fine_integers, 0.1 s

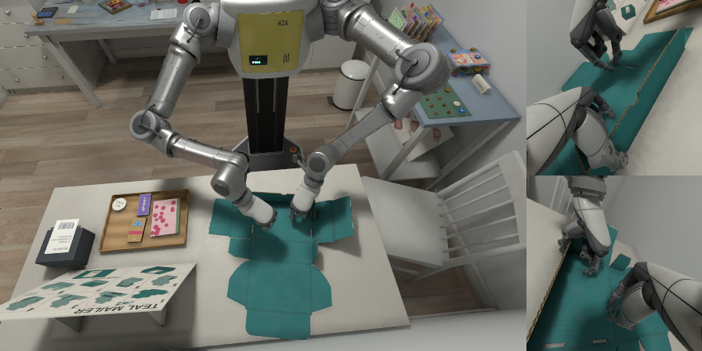R 665 -69 65, 5 2 -100, 57 82 5, 0, tips 17 41 131, 19 61 136, 7 48 68, -11 46 60. L 605 61 23, -11 9 -99, -81 56 14, 45, tips 12 -7 133, 17 -89 135, 7 -47 80, -11 -43 71. Base. Camera 963 -90 873, -51 3 -86, 8 100 -1
66529,-6900,6476,9317,29561,556,0,1728,4136,13139,1910,6071,13575,653,4841,6793,-1072,4637,5992,60491,6068,2343,14263,-27292,-1985,4456,1154,-690,13281,1701,-8851,13470,674,-4681,7997,-1062,-4334,7125,0,0,0

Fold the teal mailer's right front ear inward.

64817,-7591,9698,9708,29328,854,4724,1177,868,13180,1607,10398,13546,653,4791,7543,-1072,4437,6692,60236,6594,622,14096,-27035,-2751,4826,1241,-1173,13296,1698,-10540,13420,675,-4685,7976,-1062,-4344,7181,-7,-8,-3
